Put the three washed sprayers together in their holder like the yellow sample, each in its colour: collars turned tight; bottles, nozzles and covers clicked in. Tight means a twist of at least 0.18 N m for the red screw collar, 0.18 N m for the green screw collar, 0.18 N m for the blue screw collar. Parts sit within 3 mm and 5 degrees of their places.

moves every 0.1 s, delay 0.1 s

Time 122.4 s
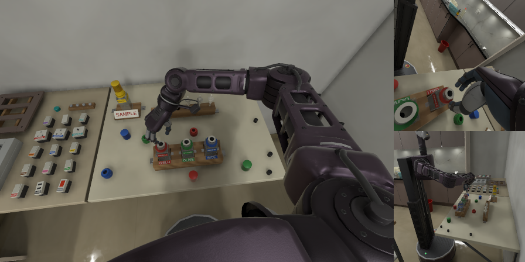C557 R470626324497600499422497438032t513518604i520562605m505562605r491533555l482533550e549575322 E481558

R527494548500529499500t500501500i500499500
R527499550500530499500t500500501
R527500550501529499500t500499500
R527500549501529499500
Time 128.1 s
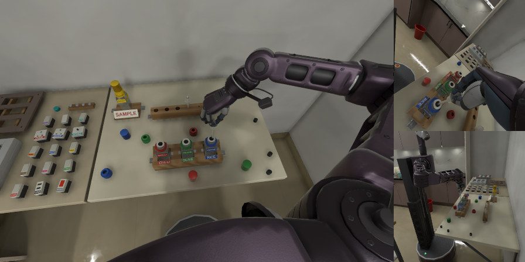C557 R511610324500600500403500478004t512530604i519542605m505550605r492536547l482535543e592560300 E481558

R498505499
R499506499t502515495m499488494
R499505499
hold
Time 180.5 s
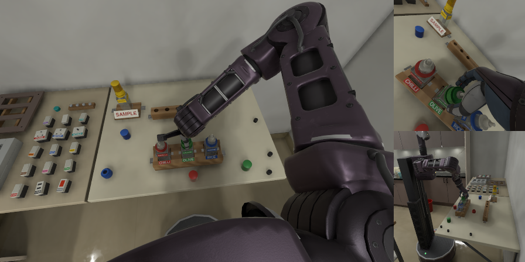C557 R489635322506598480472521594043t513511605i520567605m506567605r492535551l481534546e547549325 E481558

R498500498500444501500r500500502e529509492
R498499498500444501500l500500502
R498499497500446501500r500500502e498481500
R498499498500452500500
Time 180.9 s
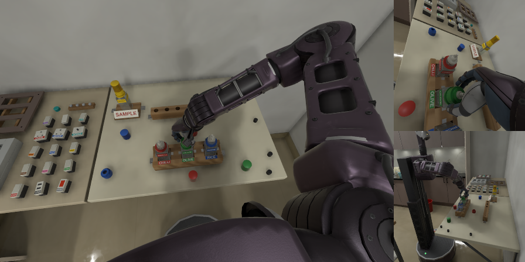C557 R489635321519598489414521547044t513511604i520567605m506568605r492534554l482533549e558552322 E481558

R498500498500458500500r500500501e480476503
R499500499501460501500e492493501
R499499499501460501500e505516500
R501499498500459500500e512532500
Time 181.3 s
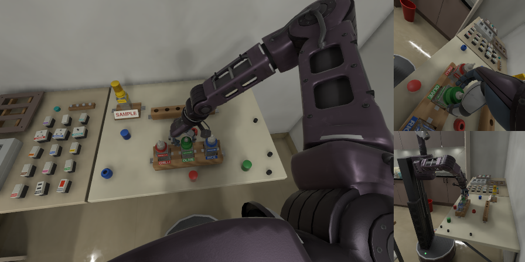C557 R489635322521598502403521489044t513511604i520567605m506568605r492534555l482533550e553544323 E481558

R502500497500455500500
R501501497500449500500
R499500497500445500500
R499499498500444500500
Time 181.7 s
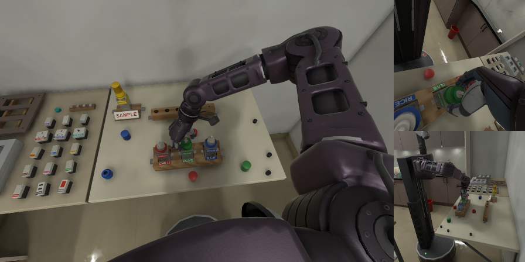C557 R489637321515598514428521434044t513511604i520567605m506568605r492534555l482533550e553557323 E481558

R501499498500444500500e473501505
R502500499500443500500e470495505
R501500499501443500500
R501499499501443500500e470489503
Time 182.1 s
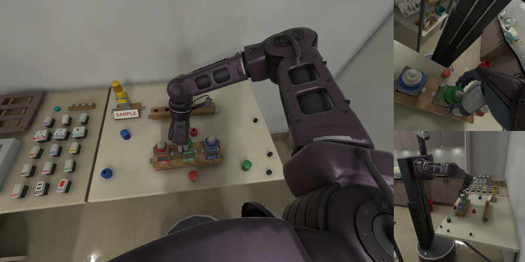C557 R489634321501598520494520402044t513511604i520567605m506568605r492534555l482533550e544556325 E481558

R500499499500457500500
R500499499500478500500
hold
hold
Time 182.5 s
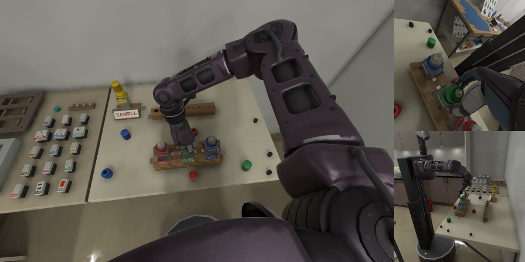C557 R489635321490598517549520416044t513511604i520567605m506568605r492534555l482533550e536554326 E481558

hold
R499500499t499505500i500495500m500495500
R499500499500501500500
Rt500505500i500495500m500495500
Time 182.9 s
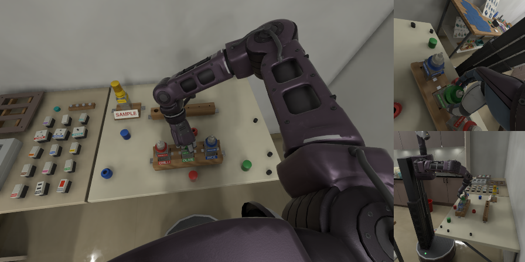C557 R489635321489598518550521416042t513512605i520566606m506567606r492534555l482533550e536554326 E481558

R500500499500502500500t500504500i500494500m500494500
R499500499500504500500t500504500i500494500m500494500
R499500498500509500500t500501500i500499500m500499500
R498500499500525500500t501512498i499495499m500496498r500500499l500500499e508498500
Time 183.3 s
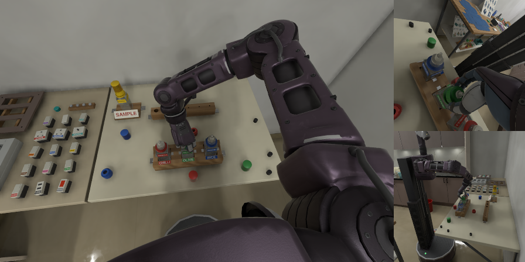C557 R489635321490598518547520414033t512515605i520560606m505561606r492534555l482533550e536554326 E481558

R498500499500541499500t502524493i498491497m499491496r500500497l501500498
R498500500500551499500t504529490i498486496m499487495
R498500499500553500500t504527491l501500498
R498500500501552500500t504527491i498484496m500485495r500500498l501500498
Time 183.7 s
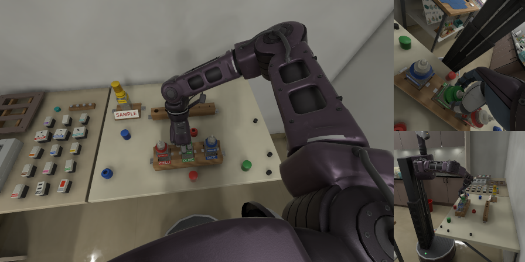C557 R489636321500598520501520402030t512519604i520560605m505561605r492534553l482533549e542555326 E481558

R498500500501550500500r500500498
R498499501500540500500r500500498l500500498
R499499500500528500500
R499500500500522500500r500500498l500500498
